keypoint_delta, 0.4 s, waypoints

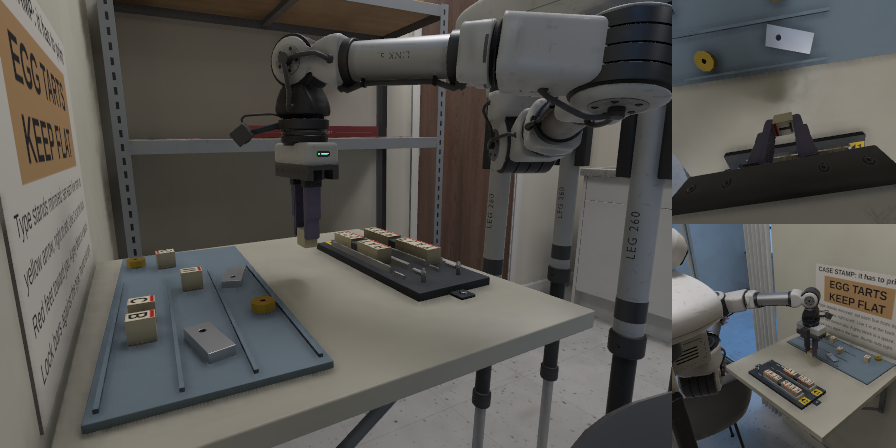R -45 117 560, -1 100 0, -49 0 87, 25. Base. Camera 194, 0 20 98, 100 2 0

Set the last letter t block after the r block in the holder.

R570500506516500533487500467 B500500500
